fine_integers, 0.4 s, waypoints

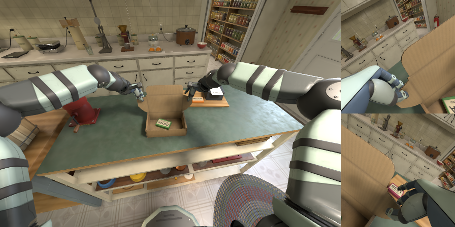R 628 -143 166, 1 34 -94, 100 -1 0, 30, tips 13 23 105, 18 87 105, 3 43 106, -11 44 102. L 632 105 172, 1 -34 -94, -100 0 -1, 0, tips 13 -30 105, 18 -43 106, 4 -43 106, -11 -42 103. Base. Camera 136 -7 545, 70 -6 -71, -8 -100 0
62842,-14317,16595,-20475,-20263,-3611,2950,1290,2320,10471,1775,8717,10492,310,4344,10581,-1053,4444,10236,63193,10481,17154,20342,-20463,3661,16,1261,-3044,10493,1772,-4309,10567,361,-4332,10564,-1071,-4224,10314,0,0,0

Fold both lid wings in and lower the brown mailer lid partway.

62842,-14299,16570,-20470,-20260,-3608,2309,1298,3068,10473,1768,8733,10502,319,4447,10570,-1050,4242,10227,63217,10480,17124,20346,-20456,3656,16,1447,-4549,9919,1660,-3356,10153,362,-4073,10349,-1016,-3939,10098,3,-8,3
